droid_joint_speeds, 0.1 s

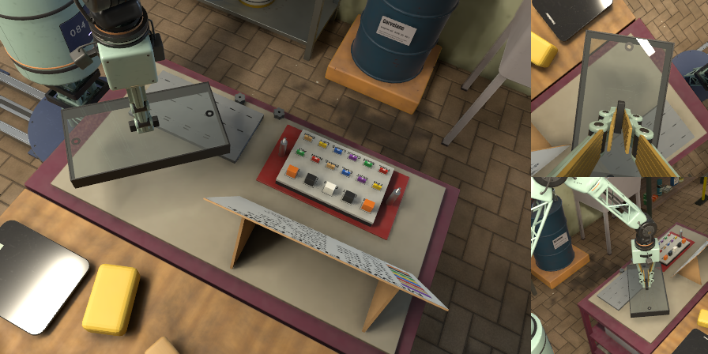R joints 28 27 116 -1 37 -72, 603 -306 1039, -1 -1 -100, -70 71 0, 13. Torso joints 138. Base. Camera 1022 -716 1800, -16 47 -87, 89 44 8

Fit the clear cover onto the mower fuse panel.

[-0.24, 0.06, -0.09, -0.08, 0.05, 1.26, 1.00, 0.000, 0.000, 0.000, 0.00]
